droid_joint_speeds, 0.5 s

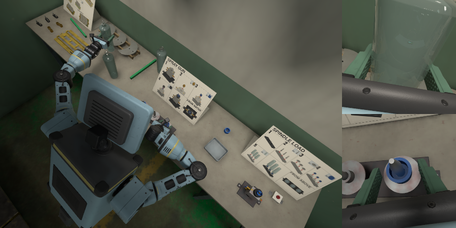R joints 110 30 -82 129 -140 95 85, 504 -67 93, 67 9 -73, 13 -99 -1, 59. L joints 118 67 -101 49 -99 -11 18, 713 725 193, 97 26 -1, 26 -97 1, 73. Torso joints 335. Base. Camera 134 -333 1190, 37 24 -90, 66 -74 7

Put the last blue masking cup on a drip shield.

[0.14, 0.14, 0.25, 0.22, 0.34, 0.20, -0.01, 0.46, 0.00, 0.00, 0.01, 0.00, 0.01, 0.00, -0.01, 0.43, 0.000, 0.000, 0.000, 0.000]
